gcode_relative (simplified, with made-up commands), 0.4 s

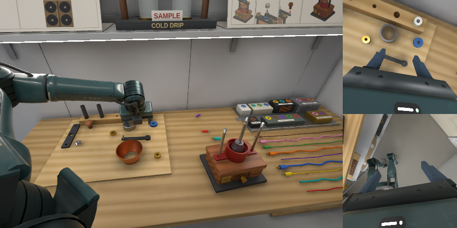R 290 -299 1080, 0 0 -100, 0 -100 0, 110. L 457 458 843, 31 34 -89, 73 -69 -1, 75. Base. Head 35 35. Camera 102 50 1259, 67 46 -58, 57 -82 0

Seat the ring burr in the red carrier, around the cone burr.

T2 G91 G1 X12.7 Y70.6 Z-12.6
